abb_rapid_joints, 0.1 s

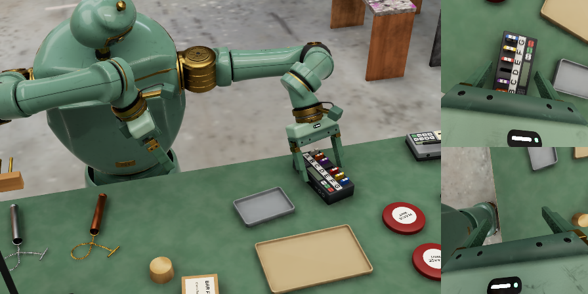R joints 140 0 -83 70 -89 102 -56, 525 121 1006, -6 38 -92, 99 17 0, 110. L joints 106 89 -61 117 -136 107 10, 541 481 898, 47 16 -86, 32 -95 0, 90. Torso joints 94. Camera 1515 144 1801, -77 8 -63, 14 99 -4
T_ROB_R: MoveAbsJ [139.8,0.3,-82.7,69.8,-89.3,102.3,-56.3], vmax, fine, tool0;
T_ROB_R: g_MoveTo 109.8;
T_ROB_L: MoveAbsJ [105.8,89.1,-60.9,116.5,-136.2,107.2,10.2], vmax, fine, tool0;
T_ROB_L: g_MoveTo 89.8;
Set_torso [94.2];

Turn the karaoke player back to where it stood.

T_ROB_L: MoveAbsJ [109.5,86.3,-57.3,114.0,-139.4,117.3,3.6], vmax, fine, tool0;
T_ROB_L: g_MoveTo 109.8;
